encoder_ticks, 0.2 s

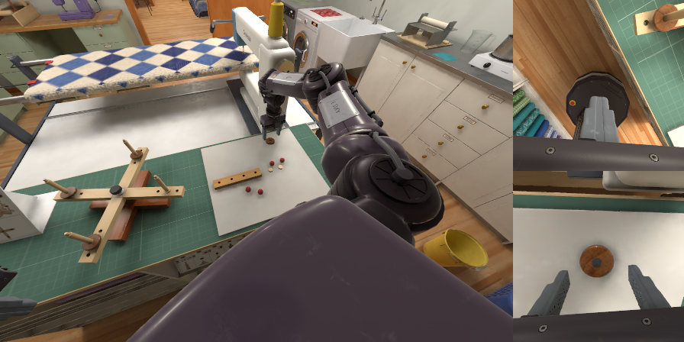R joints 89 50 -124 41 -64 25 105, 529 -562 57, 0 0 -100, -31 -95 0, 70. L joints 140 60 -128 127 -82 22 0, 384 264 263, 0 0 -100, 50 -86 0, 0. Torso joints 775. Base. Head -44 54. Camera 108 -52 656, 42 -41 -81, -69 -72 0
3057,2621,634,2519,1317,2333,3244,70,3641,2735,587,3490,1116,2297,2050,0,775,0,0,2048,1550,2663

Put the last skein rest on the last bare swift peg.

3025,2596,634,2478,1335,2351,3244,70,3641,2734,587,3489,1116,2297,2050,0,775,0,0,2048,1550,2663
